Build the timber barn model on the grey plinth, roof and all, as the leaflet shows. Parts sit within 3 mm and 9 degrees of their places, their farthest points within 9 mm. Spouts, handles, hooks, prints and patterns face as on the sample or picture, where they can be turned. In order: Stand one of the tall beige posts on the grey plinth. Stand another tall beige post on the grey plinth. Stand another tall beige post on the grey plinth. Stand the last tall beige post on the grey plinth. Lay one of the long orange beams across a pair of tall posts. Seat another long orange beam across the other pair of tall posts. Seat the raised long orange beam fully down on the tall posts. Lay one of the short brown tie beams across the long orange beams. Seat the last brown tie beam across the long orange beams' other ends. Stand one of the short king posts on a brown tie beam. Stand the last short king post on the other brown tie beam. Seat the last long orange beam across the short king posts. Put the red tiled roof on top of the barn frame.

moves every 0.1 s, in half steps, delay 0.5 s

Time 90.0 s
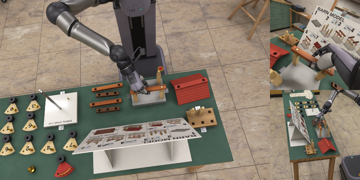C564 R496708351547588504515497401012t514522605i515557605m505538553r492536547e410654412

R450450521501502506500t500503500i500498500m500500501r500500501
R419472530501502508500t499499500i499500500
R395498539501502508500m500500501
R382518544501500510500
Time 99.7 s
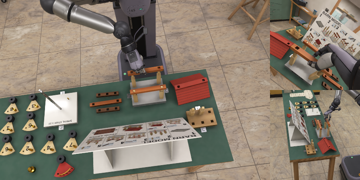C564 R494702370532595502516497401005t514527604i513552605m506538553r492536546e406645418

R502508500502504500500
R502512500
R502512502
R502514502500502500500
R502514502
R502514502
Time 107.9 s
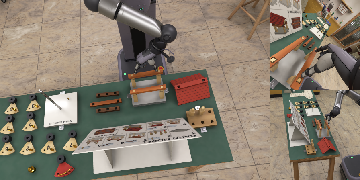C564 R495703371502598483401500487056t513493604i513585605m505537562r492534555e452638411

R500514502
R500516502
R502520502
R502522500t499501500
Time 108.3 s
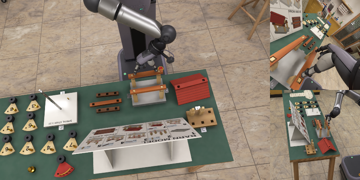C564 R494705371502598483401500486056t513493604i513585605m505537562r492534555e452639411

R502522500
R502522500
R502522500t499504501
R502524500500502504500
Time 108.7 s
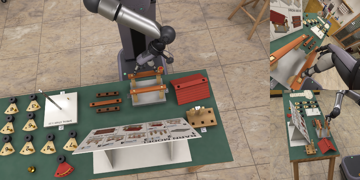C564 R494706371503598482401500486056t513493604i513586605m505537562r492534555e452640410

R502524500t499505501
R502524500t499505502
R502528500
R500532500502500502500t499505501i500497501
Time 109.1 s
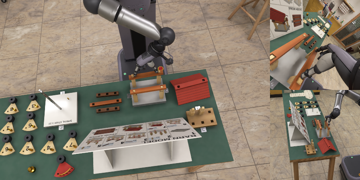C564 R494708371504598482401502486059t513490603i513586605m505537562r492534555e452641410

R500536498
R500542498t498506501i499496501
R502502496502500502500
Ri498495501
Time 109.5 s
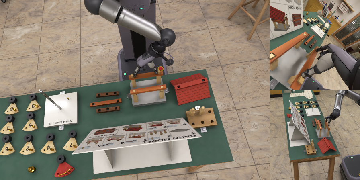C564 R494709371503598482401500487058t513492604i513587604m505537562r492534555e452641409

Rt497507501
Ri499495501
Ri500494501
Ri500494501
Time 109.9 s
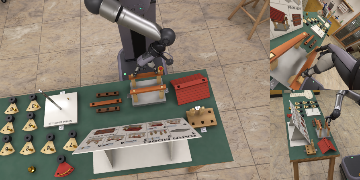C564 R494709372503598481401501487058t514492604i514587604m505537562r492534555e452641409

R500504500t500502500i501496501
R500500500i501495501
R500496500i501495502
Ri501494502
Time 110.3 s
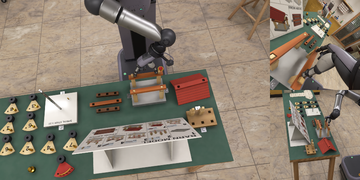C564 R494709371503598482401500487055t512493604i512586604m505537562r492534555e452641410

Rt500499500i501494501
Rt501497500
Rt501496500
Ri500499500
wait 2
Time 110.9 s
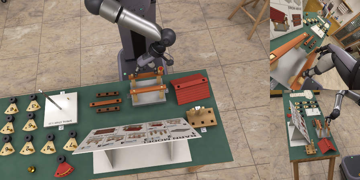C564 R494709371502598482401500487051t512496604i513581606m505537562r492534555e453641410

R500500502
R500500502502500500500
hold
hold
R500502502500500500500
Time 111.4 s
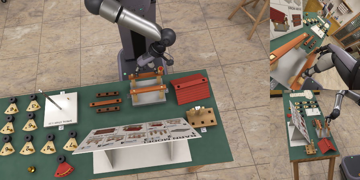C564 R494709371502598482401500487053t513491604i513577606m505537562r492534555e453641410

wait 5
Ri499499500
hold
hold
hold
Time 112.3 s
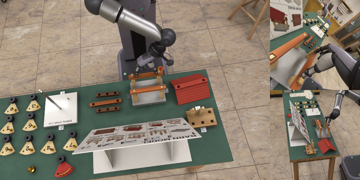C564 R494709371502598483401500487053t513492604i513577606m505537562r492534555e453641410

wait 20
R502484500
R501466492t500502501i499497501
R506452463i500502500
R509450431t500501500i500508499
R515460406i500509498
R514474398i500507499
R510498421
R507518453
R504520479498498500500
